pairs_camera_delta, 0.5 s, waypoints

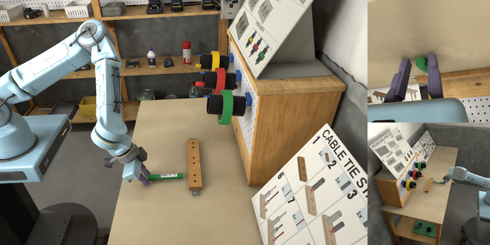R -121 165 867, 47 71 52, -4 -57 82, 29. Camera 643, -5 -82 -57

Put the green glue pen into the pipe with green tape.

position x=+0 y=+2 z=-1 grip=-29
